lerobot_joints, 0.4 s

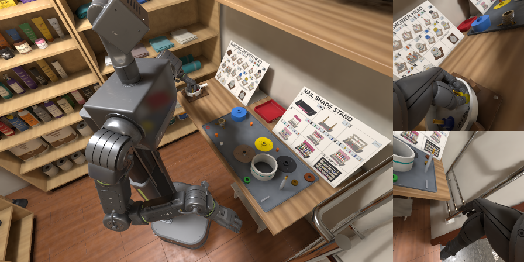R joints -17 18 -9 131 3 -75 19, 380 -199 139, 0 0 -100, 100 0 0, 81, tips 13 -10 103, 18 89 104, 3 90 105, -11 90 102, -24 88 86. L joints -46 31 65 47 101 -66 -84, -17 649 47, 3 -13 -99, -95 -30 1, 4, tips 12 -29 104, 19 -45 105, 3 -47 106, -8 -35 48, -18 -34 44. Torso joints 930. Base. Camera 415 -419 925, -26 60 -75, 96 27 -11
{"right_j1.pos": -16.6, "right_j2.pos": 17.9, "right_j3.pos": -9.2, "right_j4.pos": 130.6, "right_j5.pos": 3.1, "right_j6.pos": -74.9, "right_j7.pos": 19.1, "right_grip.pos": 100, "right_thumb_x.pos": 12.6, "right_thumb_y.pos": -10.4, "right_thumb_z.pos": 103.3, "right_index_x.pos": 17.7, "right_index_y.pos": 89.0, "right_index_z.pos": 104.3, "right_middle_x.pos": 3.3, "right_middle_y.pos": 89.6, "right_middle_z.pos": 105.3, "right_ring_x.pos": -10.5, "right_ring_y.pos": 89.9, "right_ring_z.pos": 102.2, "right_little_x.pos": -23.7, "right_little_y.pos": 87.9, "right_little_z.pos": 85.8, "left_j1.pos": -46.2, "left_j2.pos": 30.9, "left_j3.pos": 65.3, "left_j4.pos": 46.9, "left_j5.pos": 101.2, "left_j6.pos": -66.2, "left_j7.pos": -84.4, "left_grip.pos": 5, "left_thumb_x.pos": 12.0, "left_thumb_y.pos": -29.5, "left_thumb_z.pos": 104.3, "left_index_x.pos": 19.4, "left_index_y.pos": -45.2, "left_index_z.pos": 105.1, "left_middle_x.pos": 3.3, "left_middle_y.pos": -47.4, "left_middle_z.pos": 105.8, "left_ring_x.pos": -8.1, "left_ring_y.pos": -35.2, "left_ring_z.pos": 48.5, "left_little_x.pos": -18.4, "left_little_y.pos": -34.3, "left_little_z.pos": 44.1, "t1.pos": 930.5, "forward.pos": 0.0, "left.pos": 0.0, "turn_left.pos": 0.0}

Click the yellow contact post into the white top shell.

{"right_j1.pos": -16.5, "right_j2.pos": 17.8, "right_j3.pos": -9.4, "right_j4.pos": 130.6, "right_j5.pos": 2.9, "right_j6.pos": -75.1, "right_j7.pos": 19.1, "right_grip.pos": 100, "right_thumb_x.pos": 12.5, "right_thumb_y.pos": -10.3, "right_thumb_z.pos": 103.3, "right_index_x.pos": 17.8, "right_index_y.pos": 89.0, "right_index_z.pos": 104.3, "right_middle_x.pos": 3.3, "right_middle_y.pos": 89.6, "right_middle_z.pos": 105.3, "right_ring_x.pos": -10.6, "right_ring_y.pos": 89.9, "right_ring_z.pos": 102.2, "right_little_x.pos": -23.7, "right_little_y.pos": 87.8, "right_little_z.pos": 85.8, "left_j1.pos": -43.6, "left_j2.pos": 32.3, "left_j3.pos": 64.5, "left_j4.pos": 41.9, "left_j5.pos": 101.0, "left_j6.pos": -66.2, "left_j7.pos": -87.5, "left_grip.pos": 0, "left_thumb_x.pos": 14.6, "left_thumb_y.pos": -53.9, "left_thumb_z.pos": 93.6, "left_index_x.pos": 16.8, "left_index_y.pos": -33.6, "left_index_z.pos": 99.6, "left_middle_x.pos": 4.4, "left_middle_y.pos": -33.2, "left_middle_z.pos": 97.8, "left_ring_x.pos": -8.1, "left_ring_y.pos": -36.1, "left_ring_z.pos": 47.5, "left_little_x.pos": -18.3, "left_little_y.pos": -34.8, "left_little_z.pos": 43.6, "t1.pos": 930.3, "forward.pos": 0.0, "left.pos": 0.2, "turn_left.pos": 0.0}
